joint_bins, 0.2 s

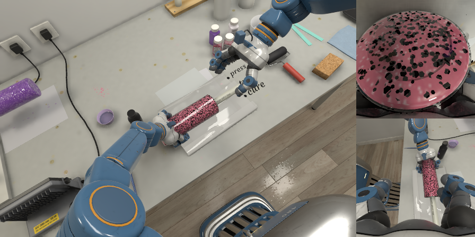R joints 23 50 20 83 19 59 -11, 536 -104 272, -6 79 -61, 98 -6 -17, 85, tips 0 -55 116, 15 53 117, -15 54 117. L joints 18 74 14 76 7 22 152, 591 71 46, 22 -55 -81, 97 0 26, 73, tips 0 48 116, 18 -46 118, -15 -48 117. Torso joints 267. Camera 285 161 748, 42 -15 -90, -52 -85 -10

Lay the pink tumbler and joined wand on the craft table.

128 128 128 128 128 128 128 190 128 128 128 128 128 128 128 128 128 128 129 128 126 128 128 128 129 128 128 128 128 128 128 129 129 128 128
